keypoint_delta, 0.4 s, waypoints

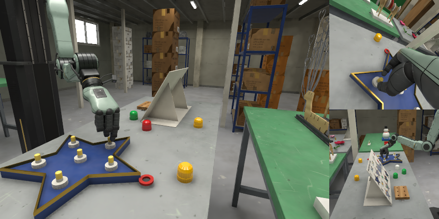R -181 259 564, 0 100 0, 64 0 -77, 11, tips 19 35 148, 21 77 150, 8 53 82, -13 50 73. Base. Camera 330, 1 28 96, 100 -3 0

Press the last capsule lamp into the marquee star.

R487486516497501504503501498t500498500i499502500m499500506r500499506
